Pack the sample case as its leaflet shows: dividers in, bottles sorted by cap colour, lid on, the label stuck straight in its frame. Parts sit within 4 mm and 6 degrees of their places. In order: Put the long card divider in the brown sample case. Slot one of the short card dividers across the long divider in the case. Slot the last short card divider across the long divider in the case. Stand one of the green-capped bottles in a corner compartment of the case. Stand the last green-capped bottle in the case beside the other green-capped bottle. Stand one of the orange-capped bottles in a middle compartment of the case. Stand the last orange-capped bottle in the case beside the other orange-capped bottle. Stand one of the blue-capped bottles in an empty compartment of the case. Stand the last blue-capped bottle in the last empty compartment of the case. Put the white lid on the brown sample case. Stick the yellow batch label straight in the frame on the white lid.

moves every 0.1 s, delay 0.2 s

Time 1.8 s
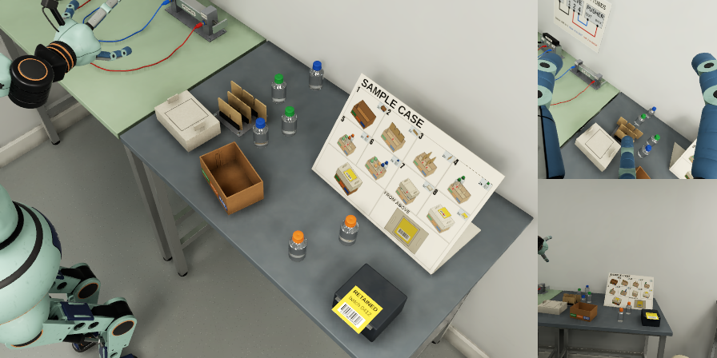C555 R413691489536515592592510462142t500418647i571541647m429541647e309650421

hold
B505499500
B517496500
B532491500
B544488500
B551486500
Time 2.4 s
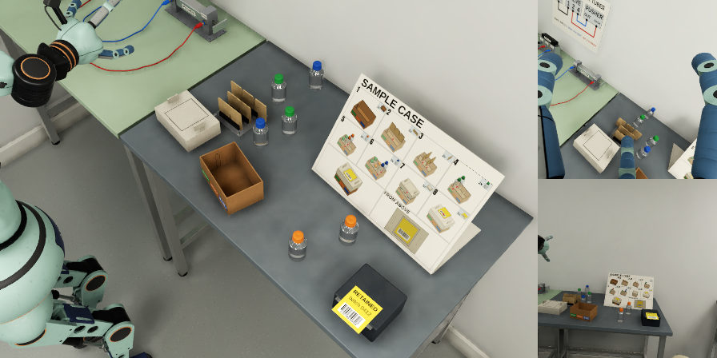C555 R418691491536514592592509462142t500418647i571541647m429541647e315650424

B550487500
B543489500
B532492500
B517496500
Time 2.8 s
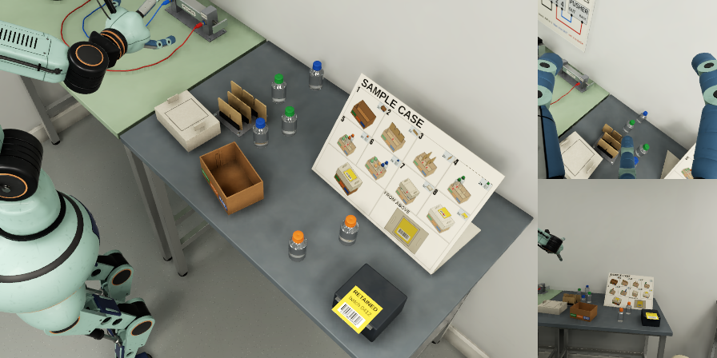C555 R440691500536515592592510462142t500418647i571541647m429541647e336650432

hold
hold
hold
hold
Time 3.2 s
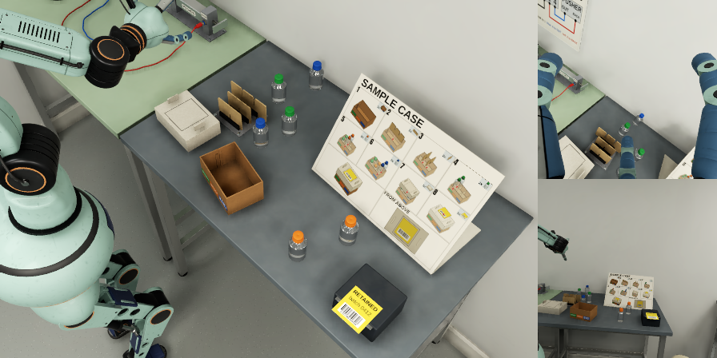C555 R444691501536515592592510462142t500418647i571541647m429541647e340650434

hold
hold
hold
R500503502498499500500t500507500i494497500m506497500
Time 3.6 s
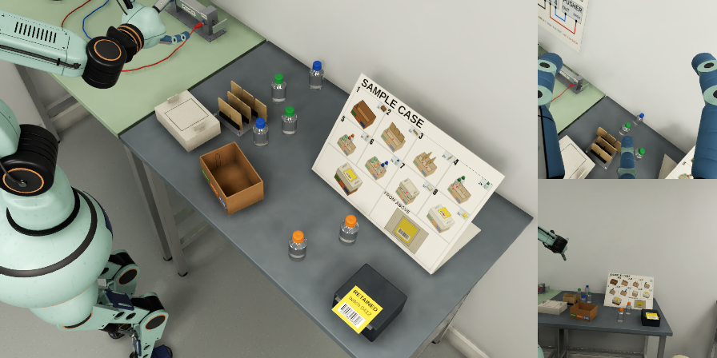C555 R444691502536515592592510462142t500418647i571541647m429541647e340650434

R502508506496497499500t500512500i490494500m510494500
R504515511493495498500t500511500i490494500m510494500
R505521514491493498500t500509499i491495499m509495499
R506526518488492497500t500506500i491495500m509495500
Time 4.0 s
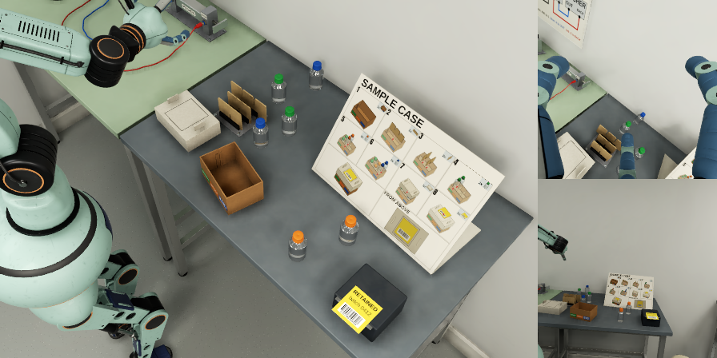C555 R444694503534518592593507464130t500427647i563536647m437536647e342649434

R506529520486491496500t500505500i490495500m510495500
R506530522485490496500t500506500i490494500m510494500
R506530522485490497500t500507500i490494500m510494500
R506530522485490497500t500508500i490494500m510494500
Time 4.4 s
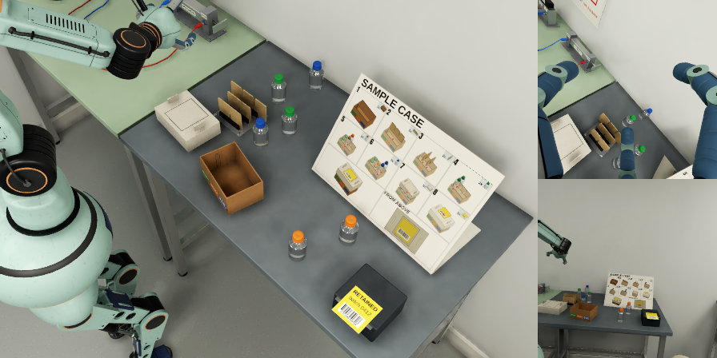C555 R446706511523534591597496477108t500435647i552530647m448530647e354647433

R507530521485490497500t500508500i490494500m510494500
R507531522485490497500t500508500i490494500m510494500
R506530522485490496500t500508500i490494500m510494500
R507530520486490496500t500508500i489494500m511494500
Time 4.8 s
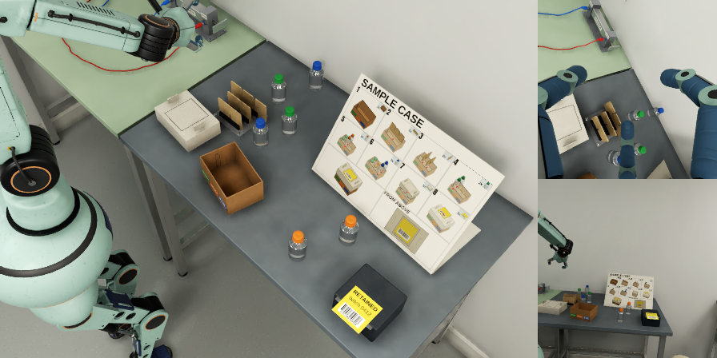C555 R448720521511553584599488494084t500445647i541524647m459524647e368646436

R510530517486490497500t500511500i489494500m511494500
R514530513485491497500t500512500i489494500m511494500
R517531509485490496500t500512500i489494500m511494500
R520531505485490496500t500512500i489493500m511493500
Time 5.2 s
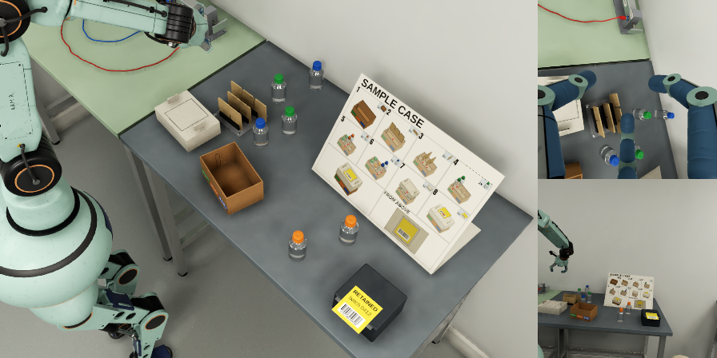C555 R452734529502570571598483513058t500456647i529517647m471517647e383648443

R522531503485490496500t500513500i490494500m510494500
R522531503485490496500t500513500i495497500m505497500
R522531503485491496500t500513500i496498500m504498500
R522531502486491497500t500503499i494497498m506497498
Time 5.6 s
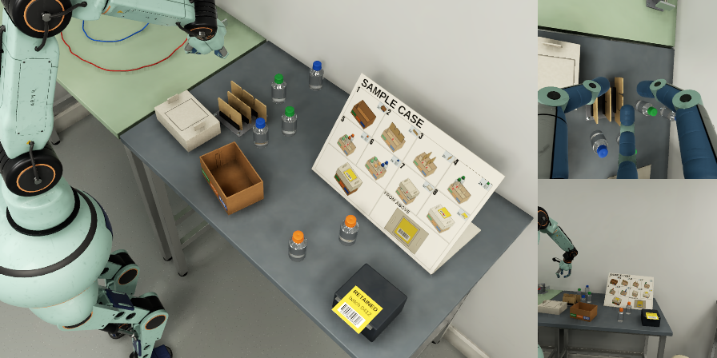C555 R461748531497585553593483532029t500471647i517510647m483510647e396653453

R522531502485490497500t500511494i483490490m517490490
R522531503485490496500t500504498i495497497m505497497
R522532503485490495500t500512496i489494493m511494493
R521532504486490496500t500515493i485492489m515492489
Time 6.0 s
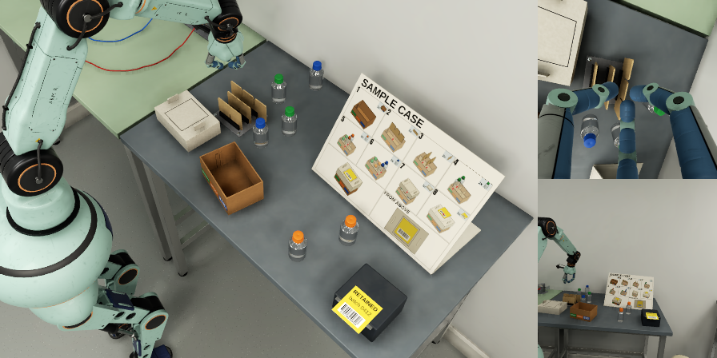C555 R472764531495595530585488552004t500484643i506503642m494503642e412665466

R520531505486490496500t500516492i482491487m518491487
R516529506487492496500t500492504i507506504m493506504
R512525507489493497500t500493505i510507505m490507505
R508517506492495498500
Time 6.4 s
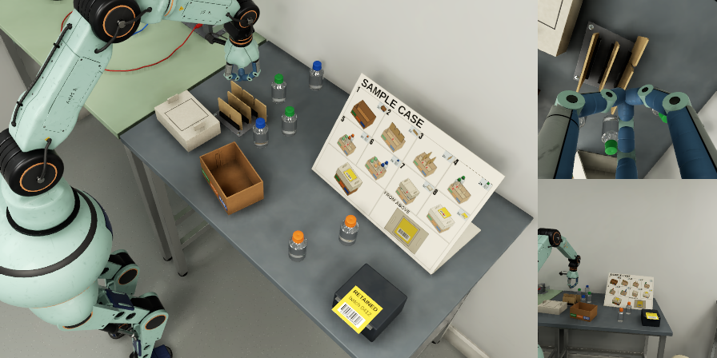C555 R480778533498600509576496565000t500490642i506502642m494502642e421677477

R505511504495496498500
R503505502i502501501m498501501
hold
hold
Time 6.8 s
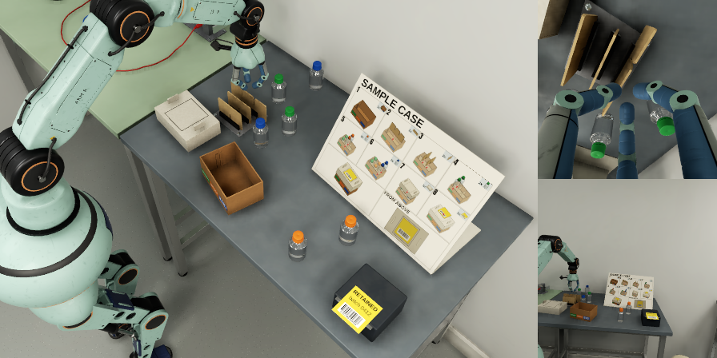C555 R483783534500600500571500570017t500484647i515508646m485508646e423683482

R499503499
R499506499
R499509499
R499512499499499500500
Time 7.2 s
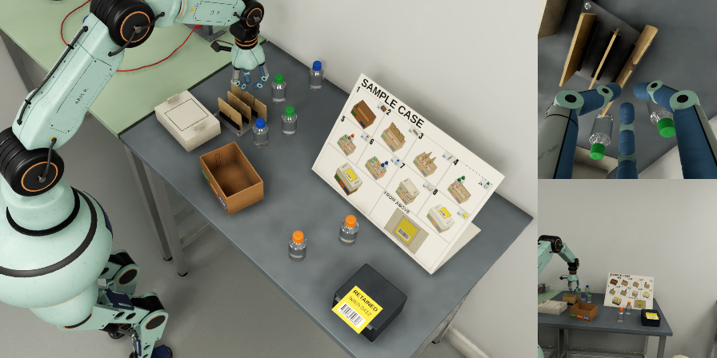C555 R483784534500600500572500570017t500484647i515508646m485508646e423683482

R499514498
R500515499
R500513500
R500510500
